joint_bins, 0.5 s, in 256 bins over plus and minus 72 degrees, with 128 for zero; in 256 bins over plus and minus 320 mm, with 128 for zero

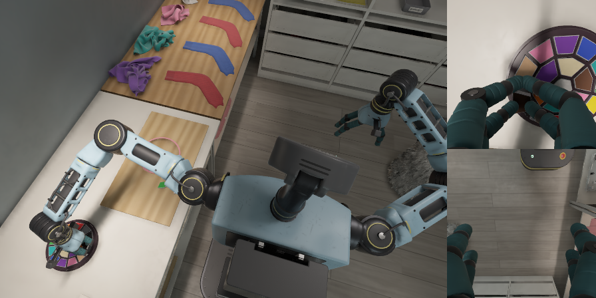R joints 105 52 -72 106 -71 115 150, 411 -211 1091, 0 0 -100, 0 100 0, 112, tips 19 -66 131, 19 66 131, -19 66 131, -19 -66 131. L joints 123 69 79 96 -102 -65 110, -162 603 840, -9 -1 -100, -6 100 0, 0, tips 19 6 128, 19 -4 128, -19 -11 130, -19 12 130. Torso joints 629. Base. Camera -174 102 1791, 49 12 -86, 28 -96 2

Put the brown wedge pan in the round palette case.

128 128 128 128 128 128 128 255 128 128 128 128 128 128 128 128 128 128 128 128 128 131 130 126 128 131 131 0 128 128 128 128 128 128 128 128 128 128 128 128 128 128 128 128
